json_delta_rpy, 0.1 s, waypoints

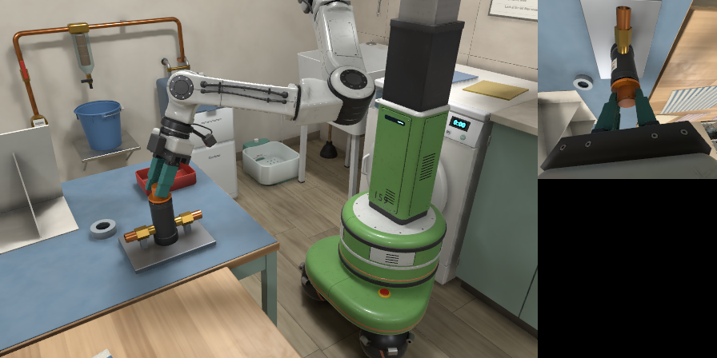R 855 119 953, 46 10 -88, -22 98 0, 29. Camera 1068 933 1415, -46 -75 -48, -85 53 -1

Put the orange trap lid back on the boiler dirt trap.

{"arm": {"position": {"x": -1.0, "y": -0.7, "z": -4.4}, "grip": 0.01}}
